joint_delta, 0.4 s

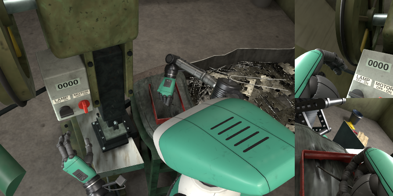R joints 44 56 -33 54 101 -108 -111, 409 -441 130, -19 10 -98, -21 97 14, 0, tips 18 38 106, 19 52 108, 7 45 63, -10 43 56, -22 42 51. L joints 69 62 -95 137 -63 -72 164, 468 71 423, 73 -69 -1, -51 -53 -68, 58, tips 14 -10 124, 24 -83 125, 6 -83 125, -10 -40 66, -22 -39 60. Torso joints 219. Camera 31 336 1199, 35 -54 -77, -81 -58 3

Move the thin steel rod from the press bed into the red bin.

R505464487445468524460500t499505497i501495497r500500500l500500500 L500500500500500500500501t500500500i500501500m500500500r500500500l500500500
